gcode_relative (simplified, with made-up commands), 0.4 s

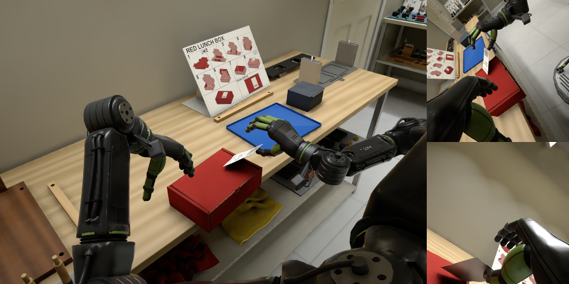R 485 -130 975, 85 5 -52, 52 3 85, 52, tips 15 12 125, 21 80 125, 4 79 125, -12 80 121, -27 82 109. L 476 168 1011, 0 7 -100, -5 100 7, 96, tips 15 13 123, 21 -105 124, 3 -106 126, -12 -107 122, -28 -104 103. Base. Camera 28 436 1482, 61 -54 -58, -68 -73 -3

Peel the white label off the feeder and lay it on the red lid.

T1 G91 G1 X0.6 Y-0.3 Z-0.3 A0.0 B0.0 C0.0 S48.7
T1 M100 (thumb) -0.3 1.5 -0.4
T2 G91 G1 X0.2 Y0.1 Z0.0
